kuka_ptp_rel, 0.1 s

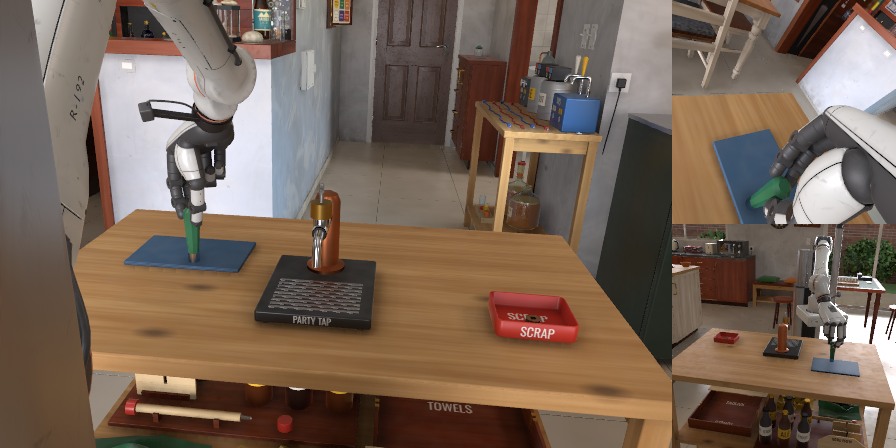R joints 22 31 87 25 41 -70, 741 -174 106, 0 0 -100, 98 22 0, 24, tips 21 41 177, 34 87 178, 9 86 178, -14 57 94, -30 55 85. Torso joints 454. Camera -264 -118 443, 89 -30 -34, -31 -95 3

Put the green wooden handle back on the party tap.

PTP_REL {A1 -0.04, A2 -0.08, A3 -0.12, A4 -0.23, A5 0.17, A6 0.20}
GRIP(6.1)
SET_thumb({thumb_x 0.6, thumb_y 8.2, thumb_z -2.5})
SET_index({index_x -0.6, index_y -4.1, index_z -1.0})
SET_middle({middle_x 0.0, middle_y -3.3, middle_z -1.0})
SET_ring({ring_x 0.0, ring_y 0.0, ring_z -1.5})
SET_little({little_x 0.5, little_y 0.0, little_z -1.6})
